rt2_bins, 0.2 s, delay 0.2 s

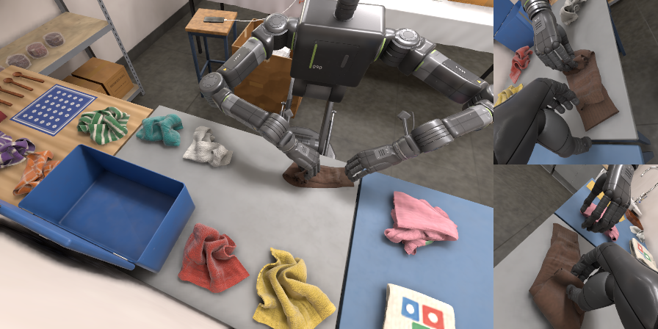R 494 -13 819, 1 14 -99, 10 98 14, 5, tips 15 38 123, 21 59 125, 4 58 125, -13 55 122, -27 57 109. L 478 160 851, 0 0 -100, -26 97 0, 55, tips 14 -12 125, 21 -82 125, 4 -82 126, -13 -82 122, -28 -85 109. Base. Camera 964 -108 1514, -53 -14 -84, -25 97 0

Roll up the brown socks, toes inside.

0 128 128 129 120 130 127 255 128 128 128 128 128 128 128 127 128 128 128 128 128 128 128 128 128 128 128 128 128 108 128 128 128 128 128 128 128 128 128 128 128 128 128 128 128 128 128 128
